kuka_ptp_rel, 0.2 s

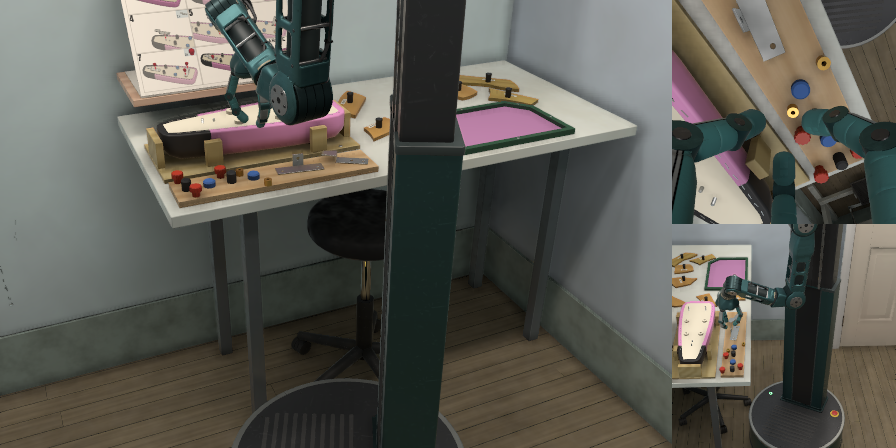R joints 53 -2 120 -38 -101 -120, 203 -270 946, 1 1 -100, 58 81 1, 33, tips 0 -25 152, 21 12 153, -21 12 152. Torso joints 795. Base. Camera 8 1238 1549, 2 -87 -49, -100 -2 1

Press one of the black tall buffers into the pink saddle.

PTP_REL {A1 -2.22, A2 -3.95, A3 -0.95, A4 4.78, A5 10.50, A6 -5.35}
GRIP(32.9)
